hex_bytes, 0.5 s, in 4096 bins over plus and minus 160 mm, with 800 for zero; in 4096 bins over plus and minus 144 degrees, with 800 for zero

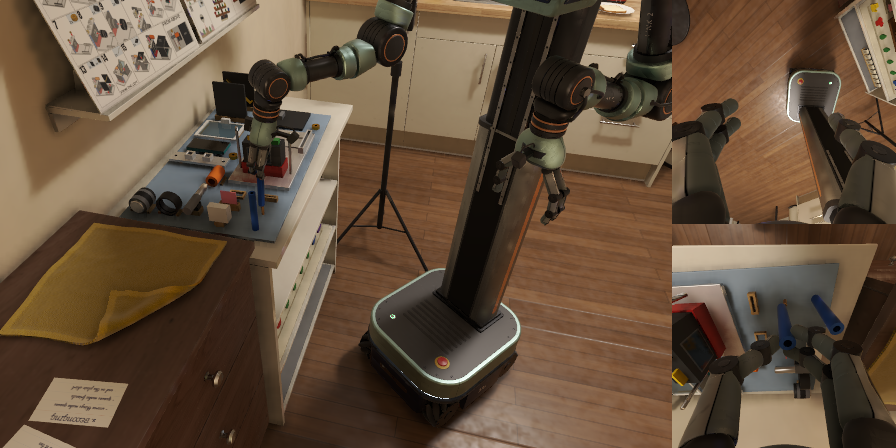R -173 643 991, -17 98 3, -19 0 -98, 5, tips 0 -11 145, 12 15 147, -12 6 145. L 374 535 738, 0 100 0, -61 0 80, 100, tips 0 60 146, 12 -58 147, -12 -58 147. Base. Camera 789, 2 63 77, 100 -2 0

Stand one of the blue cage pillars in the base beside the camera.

70570772C800800800FFF8008297F38007E17EE8007F4801800800800800800800342800800800800800800800800800800800800
